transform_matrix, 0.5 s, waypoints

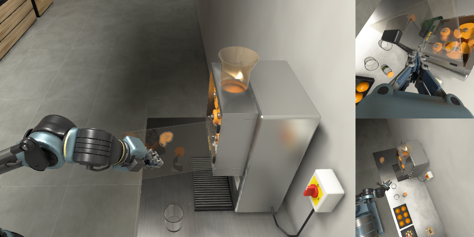R 297 -642 1352, 47 -49 -73, 29 -69 66, 0. Camera -251 -696 2003, 75 -2 -66, -2 -100 0
matrix: 0.833 0.294 0.469 0.297 0.524 -0.693 -0.495 -0.642 0.180 0.658 -0.732 1.352; gripper: 0.000

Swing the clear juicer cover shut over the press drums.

matrix: 0.879 0.206 0.431 0.401 0.440 -0.700 -0.563 -0.635 0.185 0.684 -0.705 1.345
